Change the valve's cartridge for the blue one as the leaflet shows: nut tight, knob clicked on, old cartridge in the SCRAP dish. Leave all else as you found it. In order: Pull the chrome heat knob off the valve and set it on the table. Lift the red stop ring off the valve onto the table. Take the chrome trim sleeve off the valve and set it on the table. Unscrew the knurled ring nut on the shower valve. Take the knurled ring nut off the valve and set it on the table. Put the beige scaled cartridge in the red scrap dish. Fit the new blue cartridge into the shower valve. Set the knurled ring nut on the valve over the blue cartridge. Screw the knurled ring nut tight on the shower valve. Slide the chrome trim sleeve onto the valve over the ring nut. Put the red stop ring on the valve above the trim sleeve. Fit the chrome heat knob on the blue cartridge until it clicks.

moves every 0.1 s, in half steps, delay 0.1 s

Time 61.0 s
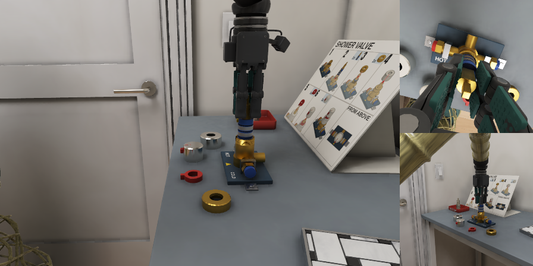C519 R524532388500600501503501400020e435440314

hold
R498512502e505508494
R498528502
R500538500
R500538500
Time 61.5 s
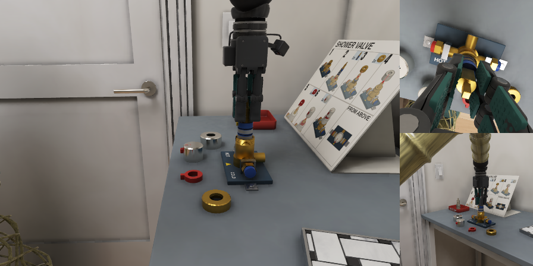C519 R524536388500600501503501400020e437442314

R498532502
R498522502
hold
R500500500
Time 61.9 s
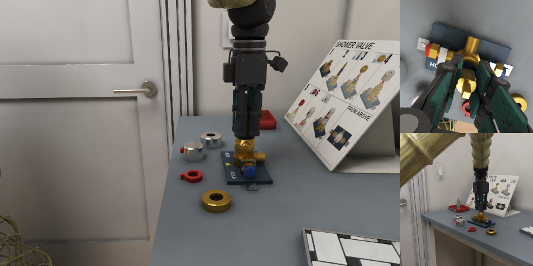C519 R524542388500600501503501400020e438443314

hold
hold
R498502502500500498515
hold
hold
